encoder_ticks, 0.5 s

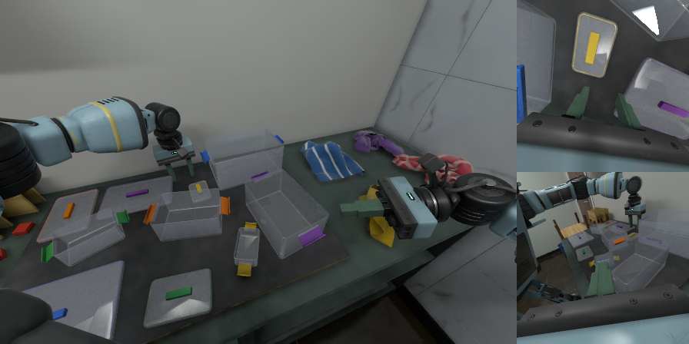R joints 110 54 -90 103 -21 49 -85, 478 -93 179, -14 96 -26, 99 14 0, 0. L joints 123 45 -107 66 100 -79 61, 621 389 53, 1 -1 -100, -66 75 -1, 48. Torso joints 389. Base. Camera 203 20 481, 74 18 -65, 24 -97 0
3298,2663,1020,3218,1809,2607,1084,0,3452,2556,830,2795,3181,1153,2738,48,389,0,0,2048

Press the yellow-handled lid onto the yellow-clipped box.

3296,2662,1019,3217,1809,2607,1083,0,3487,2574,814,2983,3165,1156,2885,48,390,0,0,2048
